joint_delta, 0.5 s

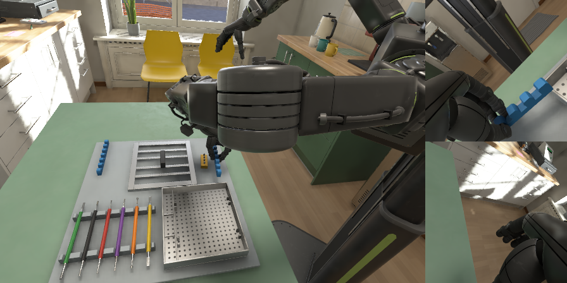R joints 132 15 -124 100 89 -57 84, 545 -12 261, 0 0 -100, 100 0 0, 81, tips 13 -10 103, 18 89 104, 3 90 105, -11 90 102, -24 88 86. L joints 101 61 -123 102 127 -79 -114, 387 275 66, 0 2 -100, 79 62 1, 6, tips 12 -28 105, 20 -47 105, 5 -47 106, -8 -34 51, -18 -34 46. Torso joints 764. Base. Camera 170 693 481, 39 -69 -61, -83 -55 9

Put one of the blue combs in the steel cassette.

R500500500500500500500500 L538718493581430563731494t501489497i499504498m500505497r500499498l500500498 B500500500
